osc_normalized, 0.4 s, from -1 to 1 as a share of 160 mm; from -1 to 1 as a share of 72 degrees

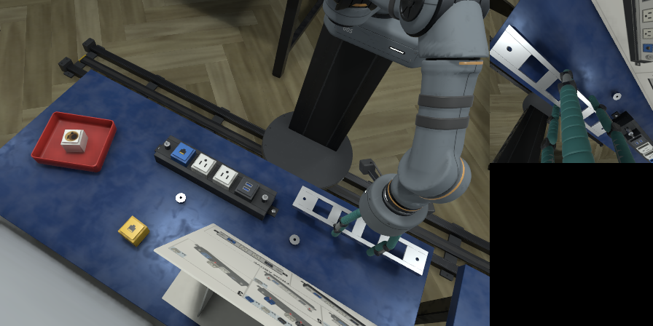R 573 213 52, 0 0 -100, 100 0 0, 81. Camera 916 53 751, -46 -18 -87, -49 87 8

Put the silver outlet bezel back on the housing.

[0.059, -0.454, 0.273, 0.001, -0.004, 0.001, -0.09]
